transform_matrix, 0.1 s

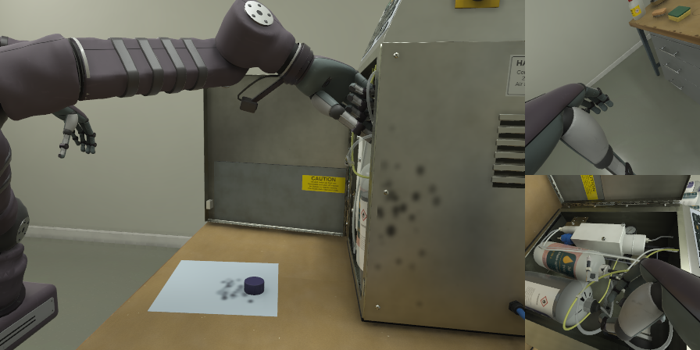R 95 -859 271, -32 -72 -62, 92 -40 -1, 9, tips 15 25 139, 15 62 140, 7 35 79, -9 32 70, -23 32 62. L 482 -80 179, 0 0 -100, -100 0 0, 114, tips 15 24 137, 21 -109 141, 4 -109 141, -13 -110 136, -28 -111 118. Camera -512 -779 309, 97 15 -17, 16 -99 2
right matrix: 0.240 0.917 -0.318 0.095 0.571 -0.398 -0.718 -0.859 -0.785 -0.009 -0.619 0.271; gripper: 0.009; thumb: 0.015 0.025 0.139; index: 0.015 0.062 0.140; middle: 0.007 0.035 0.079; ring: -0.009 0.032 0.070; little: -0.023 0.032 0.062
left matrix: 0.000 -1.000 0.000 0.482 -1.000 0.000 0.004 -0.080 -0.004 0.000 -1.000 0.179; gripper: 0.114; thumb: 0.015 0.024 0.137; index: 0.021 -0.109 0.141; middle: 0.004 -0.109 0.141; ring: -0.013 -0.110 0.136; little: -0.028 -0.111 0.118

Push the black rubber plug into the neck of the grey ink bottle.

right matrix: 0.244 0.925 -0.293 0.096 0.593 -0.381 -0.709 -0.851 -0.767 -0.001 -0.641 0.278; gripper: 0.015; thumb: 0.014 0.019 0.140; index: 0.015 0.063 0.141
left matrix: 0.000 -1.000 0.000 0.482 -1.000 0.000 0.001 -0.079 -0.001 0.000 -1.000 0.179
